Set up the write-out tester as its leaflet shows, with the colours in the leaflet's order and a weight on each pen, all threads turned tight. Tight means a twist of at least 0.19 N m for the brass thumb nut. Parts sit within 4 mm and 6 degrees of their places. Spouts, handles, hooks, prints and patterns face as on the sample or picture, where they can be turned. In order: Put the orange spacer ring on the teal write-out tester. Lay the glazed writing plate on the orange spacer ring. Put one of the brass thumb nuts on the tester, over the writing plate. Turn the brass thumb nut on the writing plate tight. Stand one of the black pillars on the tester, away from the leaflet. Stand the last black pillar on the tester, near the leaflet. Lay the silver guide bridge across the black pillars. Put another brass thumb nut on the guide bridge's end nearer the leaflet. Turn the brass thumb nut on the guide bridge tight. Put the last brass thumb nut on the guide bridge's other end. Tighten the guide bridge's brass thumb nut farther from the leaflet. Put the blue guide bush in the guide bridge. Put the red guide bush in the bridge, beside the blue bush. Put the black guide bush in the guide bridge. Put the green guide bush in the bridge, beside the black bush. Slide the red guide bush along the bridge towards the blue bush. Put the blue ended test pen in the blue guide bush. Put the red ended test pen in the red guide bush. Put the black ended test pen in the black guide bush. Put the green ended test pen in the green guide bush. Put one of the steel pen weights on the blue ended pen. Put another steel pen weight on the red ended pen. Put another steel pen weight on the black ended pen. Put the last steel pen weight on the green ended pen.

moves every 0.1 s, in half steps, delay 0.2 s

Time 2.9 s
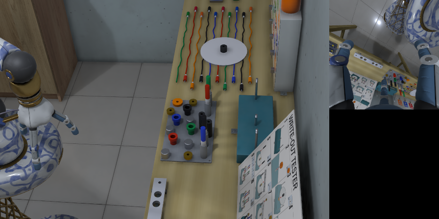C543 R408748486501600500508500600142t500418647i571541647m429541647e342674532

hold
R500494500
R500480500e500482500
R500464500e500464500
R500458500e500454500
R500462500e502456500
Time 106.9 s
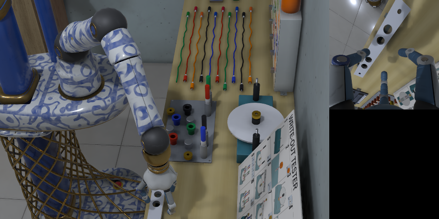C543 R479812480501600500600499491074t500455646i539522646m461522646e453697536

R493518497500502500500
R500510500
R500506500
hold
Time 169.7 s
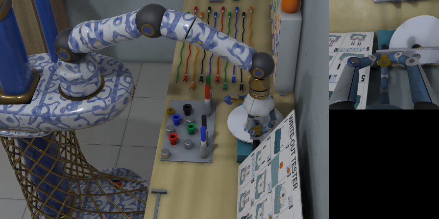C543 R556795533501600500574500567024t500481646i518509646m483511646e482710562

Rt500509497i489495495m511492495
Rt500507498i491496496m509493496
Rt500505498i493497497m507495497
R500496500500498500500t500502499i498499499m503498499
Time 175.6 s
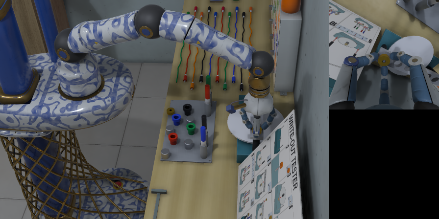C543 R556794533501600500500500600034t500475646i522512646m479514646e481710558

R500502500500462500500
R500504500t500504500
Ri497498500m504497500
R500500500500504500500t500499500i497498501m499500500
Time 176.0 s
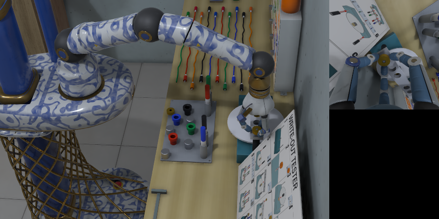C543 R556795533501600500465501594028t500478646i520511646m481511646e480710556

Rm499500500
Rt500506498i494497497m508495496
Rt500512495i487493492m515491492
Ri488493493m514492493
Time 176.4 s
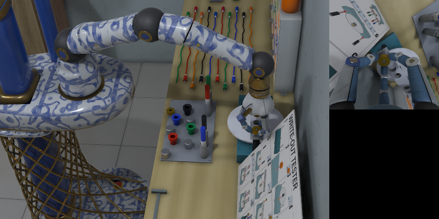C543 R555795533501600500467501594027t500478646i518510647m481511646e480710556

Rt500512495i486492492m516491492
Ri487492493
R500500500500510500500t500514494i484490491m519490491
R500500500500526500500t500515493i482489489m521489489
R500500500500538500500t500516492i480489488m521488488
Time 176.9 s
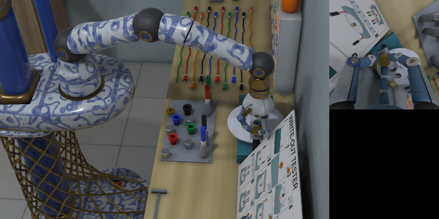C543 R556795533501600500470501595024t500480646i517510646m482510646e480710557

R498500500500542500500t500511495i486493493m514490493
R498498500500542500500i485495493m512489493
R498498500500542500500t500513495i481496492m513487492
R498500500500542500500t500515493i478496490m514485490
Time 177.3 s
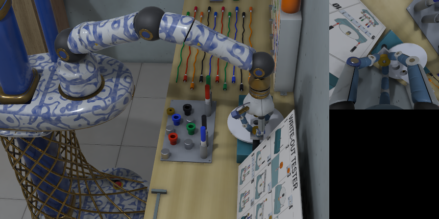C543 R556795533501600500498500600024t500480646i520506646m486513645e481710558

R496500501500544502500t500516492i476495488m515483489
R496500501500538502500m515482489
R498500500500526500500i475496488
R496498501500518500500m514480489
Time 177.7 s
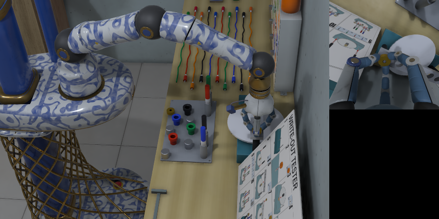C543 R556795533501600499527500596023t500481646i520506645m486513645e482710559

R496498501500516500500
R498500502500516500500t501516492i474498488m513479488
R498498500500498500500
hold
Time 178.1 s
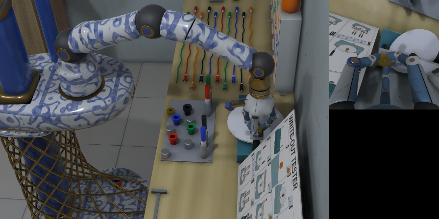C543 R556795533501600499538500592023t500481646i520506645m486514645e482710560

Rt501516492i474499488m513478488
hold
hold
R498498500500514500500t501516492i474499488m513477488
R498500500500528500500
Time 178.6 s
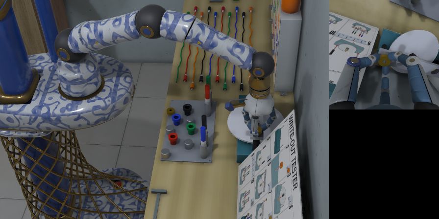C543 R556795533501600499534500594023t500481646i519507646m486513645e482710560

R498500502502532500500t501516492i473500488m512476488
R498498500502532502500
R498500500500532502500t501516492i473501488
R498500500500532500500t501516492m512475487
